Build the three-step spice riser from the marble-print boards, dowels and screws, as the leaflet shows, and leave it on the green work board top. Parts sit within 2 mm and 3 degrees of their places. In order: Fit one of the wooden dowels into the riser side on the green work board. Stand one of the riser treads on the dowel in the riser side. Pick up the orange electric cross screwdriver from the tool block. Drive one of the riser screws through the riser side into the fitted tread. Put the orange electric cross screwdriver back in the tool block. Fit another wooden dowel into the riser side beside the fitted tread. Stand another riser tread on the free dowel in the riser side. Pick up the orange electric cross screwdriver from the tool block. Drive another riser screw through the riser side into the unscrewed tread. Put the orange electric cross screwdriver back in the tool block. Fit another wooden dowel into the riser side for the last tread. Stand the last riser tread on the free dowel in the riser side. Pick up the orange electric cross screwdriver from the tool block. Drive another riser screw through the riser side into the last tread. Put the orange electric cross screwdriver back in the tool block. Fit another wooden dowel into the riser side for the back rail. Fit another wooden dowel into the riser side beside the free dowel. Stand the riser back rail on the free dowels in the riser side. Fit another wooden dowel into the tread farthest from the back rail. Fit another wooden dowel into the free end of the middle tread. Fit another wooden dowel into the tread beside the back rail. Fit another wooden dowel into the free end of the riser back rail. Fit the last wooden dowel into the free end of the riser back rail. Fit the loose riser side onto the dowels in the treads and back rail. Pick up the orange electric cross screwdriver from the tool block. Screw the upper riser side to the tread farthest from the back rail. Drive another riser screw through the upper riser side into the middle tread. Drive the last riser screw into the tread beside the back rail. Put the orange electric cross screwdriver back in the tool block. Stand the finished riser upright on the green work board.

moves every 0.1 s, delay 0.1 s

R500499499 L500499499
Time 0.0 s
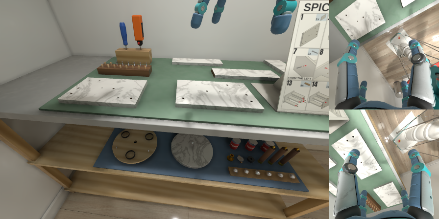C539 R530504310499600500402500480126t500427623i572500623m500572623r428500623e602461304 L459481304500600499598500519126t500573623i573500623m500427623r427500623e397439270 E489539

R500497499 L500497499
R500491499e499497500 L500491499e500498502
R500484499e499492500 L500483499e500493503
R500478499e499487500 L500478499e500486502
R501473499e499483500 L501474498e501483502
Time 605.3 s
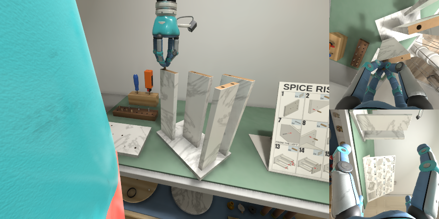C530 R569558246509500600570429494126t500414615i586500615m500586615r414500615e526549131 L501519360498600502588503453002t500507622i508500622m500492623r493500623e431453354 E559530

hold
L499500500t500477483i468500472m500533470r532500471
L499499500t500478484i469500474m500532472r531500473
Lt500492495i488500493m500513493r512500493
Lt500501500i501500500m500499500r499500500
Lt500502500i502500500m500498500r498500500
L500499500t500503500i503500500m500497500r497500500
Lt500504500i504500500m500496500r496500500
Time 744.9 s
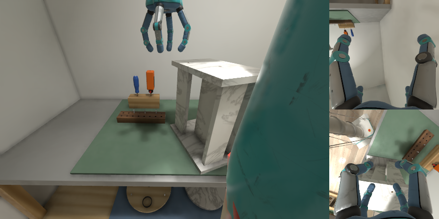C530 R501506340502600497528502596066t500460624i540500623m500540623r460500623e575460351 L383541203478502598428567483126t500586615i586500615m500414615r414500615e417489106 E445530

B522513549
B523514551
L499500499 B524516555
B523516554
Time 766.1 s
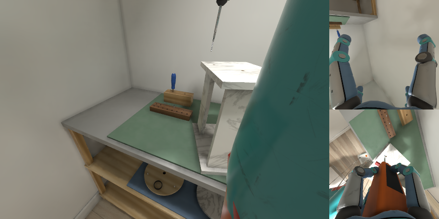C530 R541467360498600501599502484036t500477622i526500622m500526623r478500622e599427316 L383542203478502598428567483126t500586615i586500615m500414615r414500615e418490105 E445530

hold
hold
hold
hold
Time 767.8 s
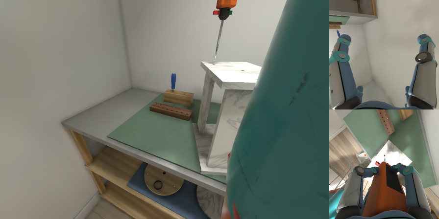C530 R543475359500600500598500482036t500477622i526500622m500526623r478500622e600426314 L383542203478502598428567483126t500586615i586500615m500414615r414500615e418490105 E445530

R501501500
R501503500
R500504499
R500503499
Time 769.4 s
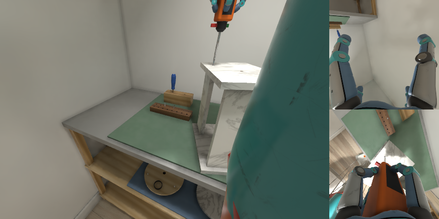C530 R543482360499600502598501482035t500477622i526500622m500526622r478500622e601427315 L383543203478502598428567483126t500586615i586500615m500414615r414500615e418490106 E445530

hold
R500515502
hold
hold
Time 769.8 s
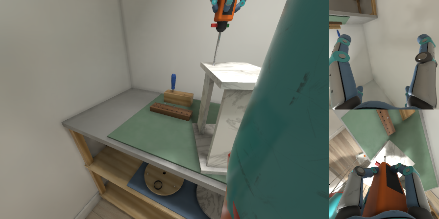C530 R543483360499600501598501482036t500477622i526500622m500526622r477500622e600427315 L383543203478502598428567483126t500586615i586500615m500414615r414500615e418490106 E445530

R501515502
hold
hold
hold
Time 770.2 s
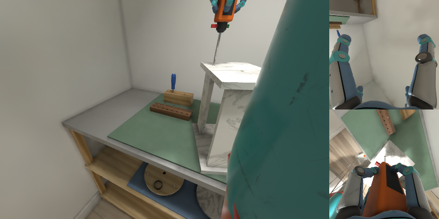C530 R543483359500600501598501482036t500477622i526500622m500526622r477500622e601427315 L383543203478502598428567483126t500586615i586500615m500414615r414500615e418490106 E445530

hold
hold
R500513502
R500514502
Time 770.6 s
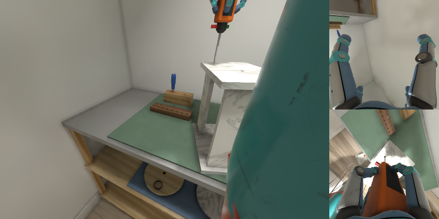C530 R543483359499600501598501483036t500477622i526500622m500526622r477500622e601427315 L383543203478502598428567483126t500586615i586500615m500414615r414500615e418490106 E445530

R500514502
R501515502
hold
hold
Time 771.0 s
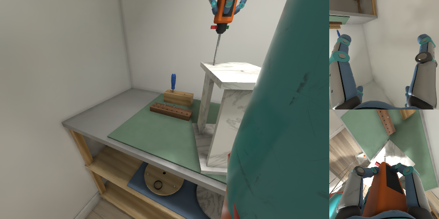C530 R543484359500600501598501483036t500477622i526500622m500526622r477500622e600427315 L383543203478502598428567483126t500586615i586500615m500414615r414500615e418490106 E445530

R500515503
hold
R501515502
hold
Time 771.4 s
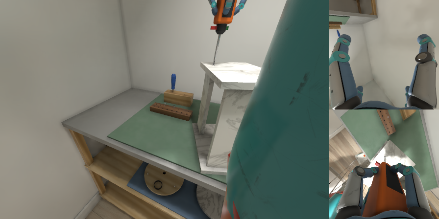C530 R543484360500600501599501483036t500477622i526500622m500526622r477500622e600427315 L383543203478502598428567483126t500586615i586500615m500414615r414500615e418490106 E445530

R501515502
hold
hold
R500515503
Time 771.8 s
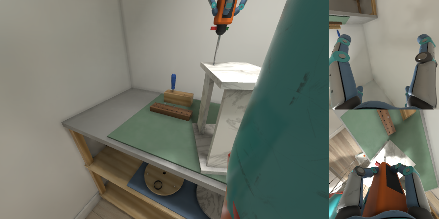C530 R543484359500600501599501483036t500477622i526500622m500526622r477500622e600427315 L383543203478502598428567483126t500586615i586500615m500414615r414500615e418490106 E445530

hold
R501514502
hold
hold
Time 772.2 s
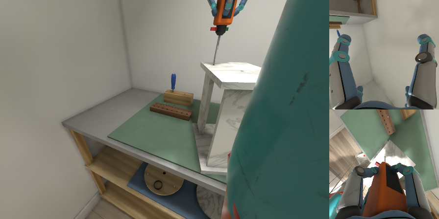C530 R543485359500600501599500483036t500477622i526500622m500526622r477500622e600427315 L383543203478502598428567483126t500586615i586500615m500414615r414500615e418490106 E445530

R501514502
R501514502
R501515502
hold
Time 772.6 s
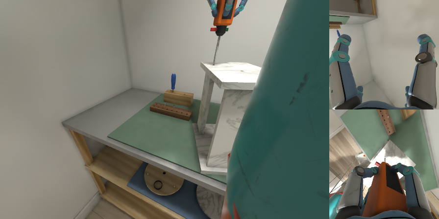C530 R543485359500600501599501483036t500477622i526500622m500526622r477500622e601427315 L383543203478502598428567483126t500586615i586500615m500414615r414500615e418490106 E445530

hold
hold
R500514503
hold
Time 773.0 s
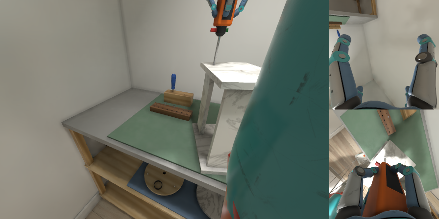C530 R543485359500600501599501483036t500477622i526500622m500526622r477500622e601427315 L383543203478502598428567483126t500586615i586500615m500414615r414500615e418490106 E445530

hold
hold
R501514502499502500500
R501515502
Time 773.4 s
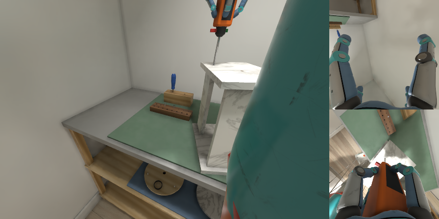C530 R543486360500600501599500483036t500477622i526500622m500526622r477500622e600427315 L383543203478502598428567483126t500586615i586500615m500414615r414500615e418490106 E445530

hold
hold
hold
hold
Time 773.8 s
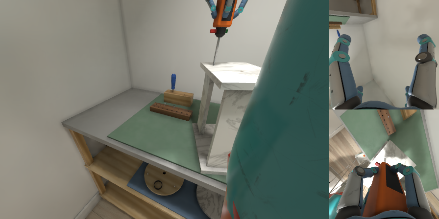C530 R543486359500600501599501484036t500477622i526500622m500526622r477500622e600427315 L383543203478502598428567483126t500586615i586500615m500414615r414500615e418490106 E445530

R501515502
hold
hold
R501516503
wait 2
R501506503
R501498503
R500497502
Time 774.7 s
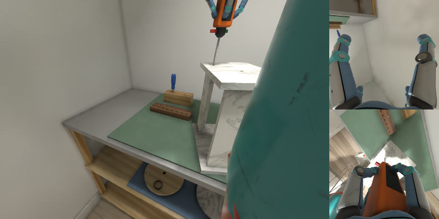C530 R543486359500600501599500484036t500477622i526500622m500526623r478500622e600427315 L383543203478502598428567483126t500586615i586500615m500414615r414500615e418490106 E445530

hold
R501497499
hold
hold
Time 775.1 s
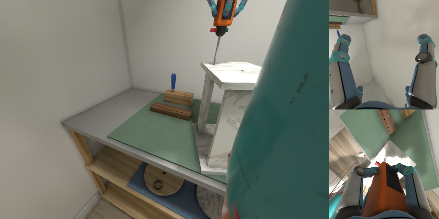C530 R543485359500600500598500482036t500477622i526500622m500526623r478500622e600427315 L383542203478502598428567483126t500586615i586500615m500414615r414500615e418490105 E445530

hold
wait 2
R500498501
hold
hold
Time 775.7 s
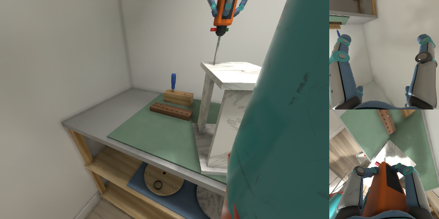C530 R543485359500600499598500482036t500477622i526500622m500526623r477500622e600427314 L383542203478502598428567483126t500586615i586500615m500414615r414500615e418490105 E445530

R500494499
R499488499502499500500
R494482503503499503500
R486478509503499506500
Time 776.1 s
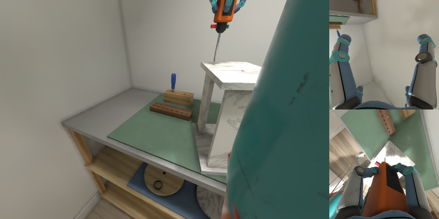C530 R543482360499600501598501482036t500477622i526500622m500526623r478500622e600427314 L383542203478502598428567483126t500586615i586500615m500414615r414500615e418490105 E445530

R475479518504501510500
R466483527504504514500
R462488535503507516500
R462494538502510515500
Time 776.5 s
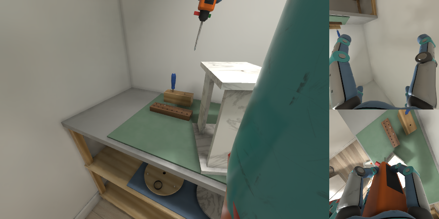C530 R530475369482598506596518479036t500477622i526500622m500526623r478500622e598430321 L383542203478502598428567483126t500586615i586500615m500414615r414500615e418490105 E445530

R465503539500513512500
R468511540498516510500
R474521540496518507500
R479530538495520504500
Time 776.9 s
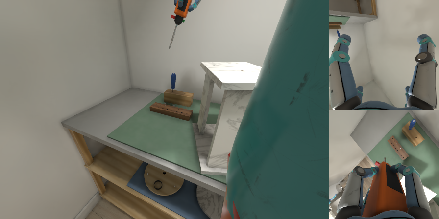C530 R515478387468594511585534460036t500477622i526500622m500526623r478500622e590443337 L383542203478502598428567483126t500586615i586500615m500414615r414500615e418490105 E445530

R485536533495520501500e477535524
R490542528494519498500e479527517
R494546523494518496500
R498549520494518494500
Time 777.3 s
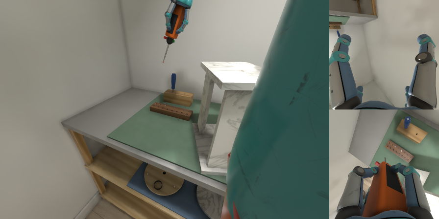C530 R509496401471595511570529434036t500477622i526500622m500526623r478500622e580459349 L383543203478502598428567483126t500586615i586500615m500414615r414500615e418490105 E445530

R502551517494518493500
R504551513494517492500
R506552510494516491500
R507552507494515491500
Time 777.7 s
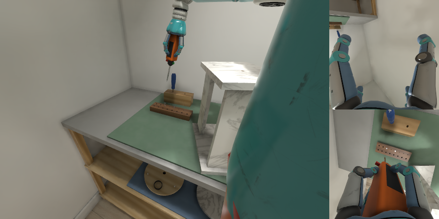C530 R510519407485599507552515416035t500477622i526500622m500526623r478500622e572470353 L383543203478502598428567483126t500586615i586500615m500414615r414500615e418490105 E445530

R507550505495514491500
R508544503495513492500
R506530501497509494500
R504519500498506496500
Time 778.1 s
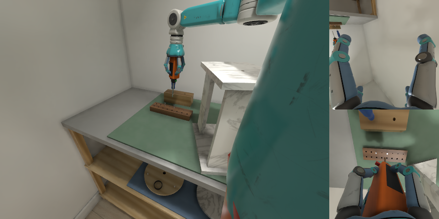C530 R513540409498600501535502406035t500477622i526500622m500526623r478500622e564480355 L383543203478502598428567483126t500586615i586500615m500414615r414500615e418490105 E445530

R502507499
R501500499
R501497499500500500500
hold
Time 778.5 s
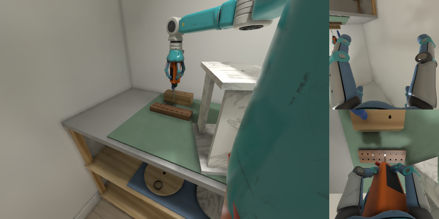C530 R514544410500600500532500405035t500477622i526500622m500526623r478500622e562483355 L383543203478502598428567483126t500586615i586500615m500414615r414500615e418490105 E445530

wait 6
R501499500
R501502500
R502507500
R502511501
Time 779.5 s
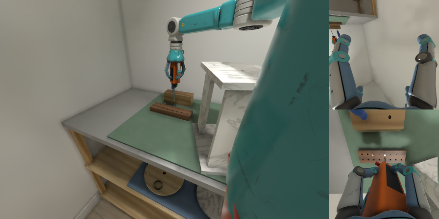C530 R514545410500600500532500405035t500477622i526500622m500526623r478500622e561483355 L383543203478502598428567483126t500586615i586500615m500414615r414500615e418490105 E445530

R502512501
R502511500
R502508500
R501505500
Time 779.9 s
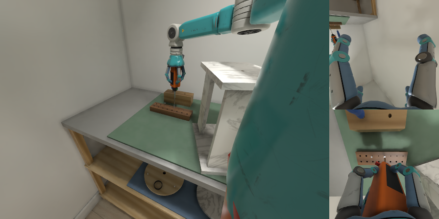C530 R515551410500600500532500405035t500477622i526500622m500526623r478500622e561486355 L383543203478502598428567483126t500586615i586500615m500414615r414500615e418490105 E445530

R501506499
R500505499
hold
R501505500
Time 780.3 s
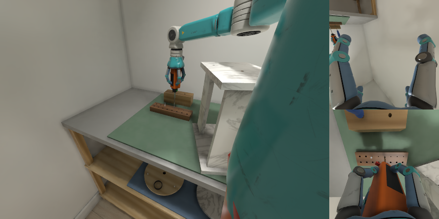C530 R514552411500600500532500405035t500477622i526500622m500526622r478500622e560486355 L383543203478502598428567483126t500586615i586500615m500414615r414500615e418490105 E445530

hold
hold
hold
R501506499
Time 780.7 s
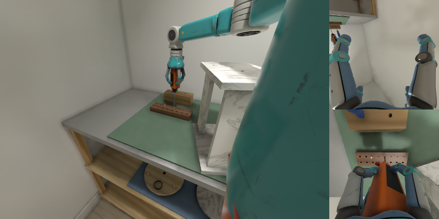C530 R514552411500600500532500405035t500477622i526500622m500526622r478500622e560486355 L383543203478502598428567483126t500586615i586500615m500414615r414500615e418490105 E445530

R501507499
hold
hold
hold
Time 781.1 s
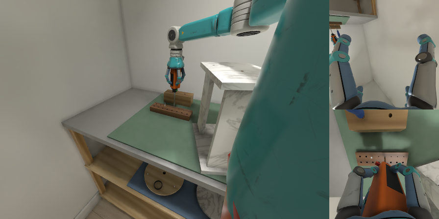C530 R514552411500600501532501405035t500477622i526500622m500526622r478500622e560486355 L383543203478502598428567483126t500586615i586500615m500414615r414500615e418490106 E445530

hold
hold
R501500499
R501493499
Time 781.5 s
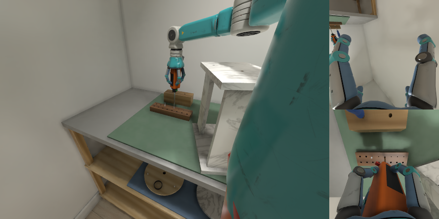C530 R514552411500600501532501405035t500477622i526500622m500526622r478500622e560486355 L383543203478502598428567483126t500586615i586500615m500414615r414500615e418490106 E445530

R501484500
R501475499
R501473498
R500476499
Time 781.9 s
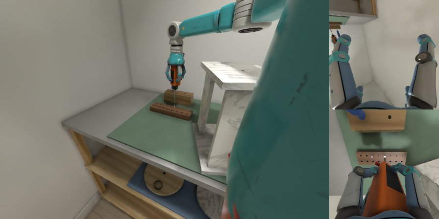C530 R515547410500600500532500405035t500477622i526500622m500526623r478500622e561484355 L383542203478502598428567483126t500586615i586500615m500414615r414500615e418490105 E445530

R500486500
R500493500
hold
hold
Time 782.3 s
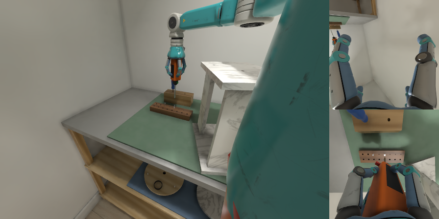C530 R515541410500600500532500405035t500477622i526500622m500526623r478500622e562481355 L383543203478502598428567483126t500586615i586500615m500414615r414500615e418490105 E445530

hold
hold
B496500504
B484500514
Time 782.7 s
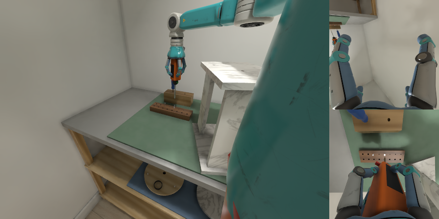C530 R515541410500600500532500405035t500477622i526500622m500526623r478500622e562481355 L383543203478502598428567483126t500586615i586500615m500414615r414500615e418490105 E445530

R502497498500500501500 B469499529
R504495496 B456499540
L505497495 B450500545
B452502547
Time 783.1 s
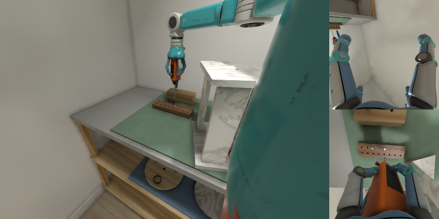C530 R514541410500600500532500405035t500477622i526500622m500526623r478500622e561481356 L384543203478502598428567483126t500586615i586500615m500414615r414500615e415490108 E445530

R497500501 B460502546
B474502537
B489502525
hold
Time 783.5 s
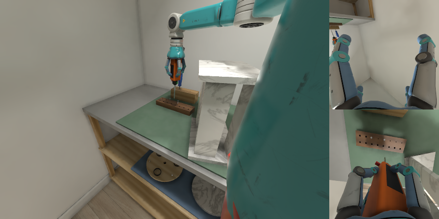C530 R514541410500600500532500405035t500477622i526500622m500526623r478500622e562481356 L383542202478502598428567483126t500586615i586500615m500414615r414500615e416490107 E445530

R499499501 L497500503
hold
hold
hold
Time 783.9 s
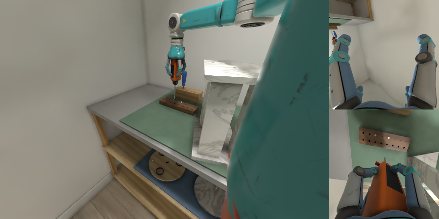C530 R515541410500600500532500405035t500477622i526500622m500526623r478500622e562481355 L383542203478502598428567483126t500586615i586500615m500414615r414500615e418490105 E445530

hold
hold
hold
hold
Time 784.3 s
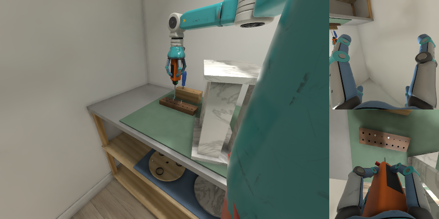C530 R515541410500600500532500405035t500477622i526500622m500526623r478500622e563481355 L383543203478502598428567483126t500586615i586500615m500414615r414500615e418490105 E445530

R501490499501495501500 B500500500
R500481499502489502500
R500469499504481503500
R501459497505474504500
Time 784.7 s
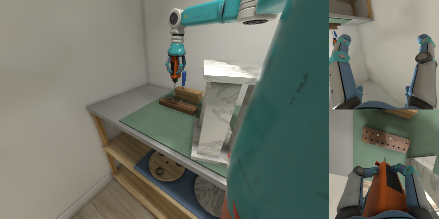C530 R514536410498600502542502409035t500477622i526500622m500526623r478500622e564479355 L383543203478502598428567483126t500586615i586500615m500414615r414500615e418490105 E445530

R501449495507467505500
R502445493508462504500
R504444491509458503500
R507447489508458502500
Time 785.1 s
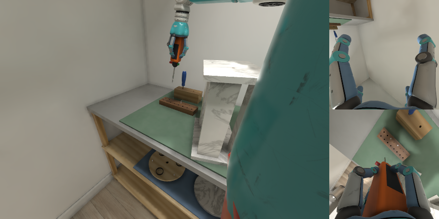C530 R515515408489599508581514443035t500477622i526500622m500526623r478500622e571470353 L383543203478502598428567483126t500586615i586500615m500414615r414500615e418490105 E445530

R509450487509459500500
R511452485509460499500
R514454482509459497500
R516455480509458496500
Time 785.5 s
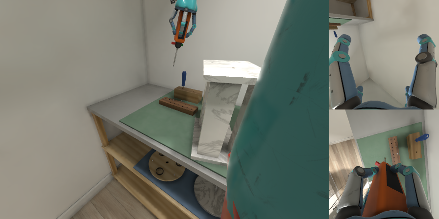C530 R518495403482598512598518502035t500477622i526500622m500526623r478500622e579459349 L383543203478502598428567483126t500586615i586500615m500414615r414500615e418490105 E445530

R520457476509457494500
R523460474509457492500
R526464470508457491500
R528468468507457490500
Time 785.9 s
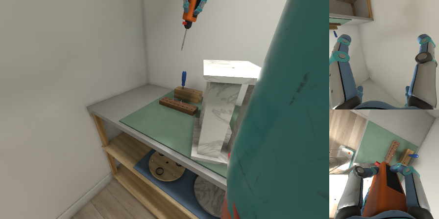C530 R527477393484598514578504563035t500477622i526500622m500526623r478500622e588448341 L383543203478502598428567483126t500586615i586500615m500414615r414500615e418490105 E445530

R529473467505459489500
R528478465503461490500
R527483463502461491500
R527487459501459491500
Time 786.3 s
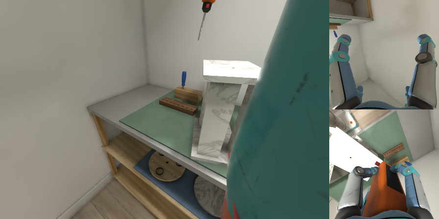C530 R539467378490599512528491596035t500477622i526500622m500526623r478500622e596434327 L383543203478502598428567483126t500586615i586500615m500414615r414500615e418490105 E445530

R526492455499458491500
R524497453498458492500
R522503457496461494500
R519506462495467495500e519515485
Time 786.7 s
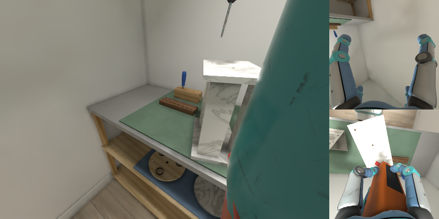C530 R550465359496600506467493594035t500477622i526500622m500526623r478500622e605431312 L383543203478502598428567483126t500586615i586500615m500414615r414500615e418490105 E445530

R514506471496475496500e514516493
R509504482498483497500
R504501491498492498500
hold
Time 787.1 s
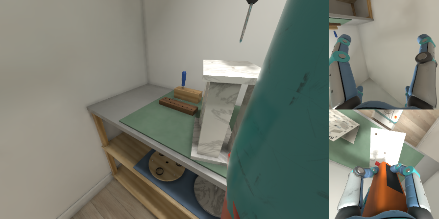C530 R556468348500600501438500578035t500477622i526500622m500526623r478500622e611436306 L383542203478502598428567483126t500586615i586500615m500414615r414500615e418490105 E445530

R499498500500500500500
hold
hold
hold
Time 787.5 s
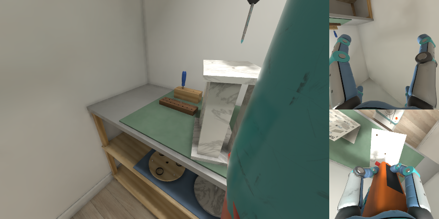C530 R556468347500600500437500578035t500477622i526500622m500526623r478500622e612436306 L383543203478502598428567483126t500586615i586500615m500414615r414500615e418490105 E445530

B504500500
B517500500
B532500501
B540500498
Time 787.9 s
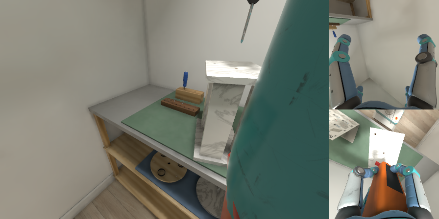C530 R556468347500600501437499578035t500477622i526500622m500526623r478500622e611436306 L383542203478501598427567483126t500586615i586500615m500414615r414500615e418490105 E445530

B539499497
B530499498
hold
hold
